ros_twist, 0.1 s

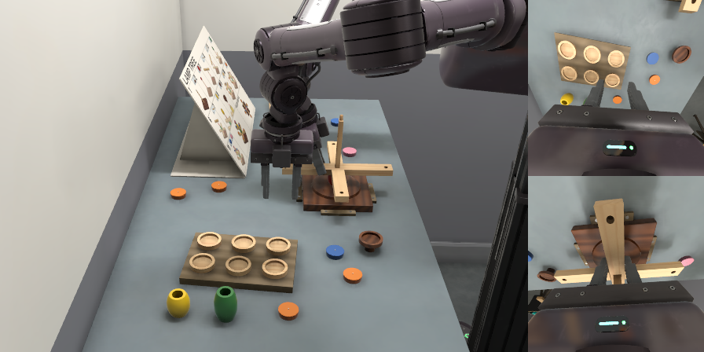R 370 1 78, -33 -9 -94, 25 -97 0, 29. L 395 283 171, 0 0 -100, -97 -25 0, 43. Base. Camera 166 1192 764, 24 -83 -51, -96 -28 1

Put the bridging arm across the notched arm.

right_twist: {linear: {x: 0.000, y: 0.000, z: 0.000}, angular: {x: 0.00, y: 0.00, z: 0.00}}
right_gripper: {position: 0.043}
left_twist: {linear: {x: 0.000, y: 0.000, z: 0.000}, angular: {x: 0.00, y: 0.00, z: 0.00}}
left_gripper: {position: 0.043}
cmd_vel: {linear: {x: 0.000, y: 0.000}, angular: {z: 0.00}}
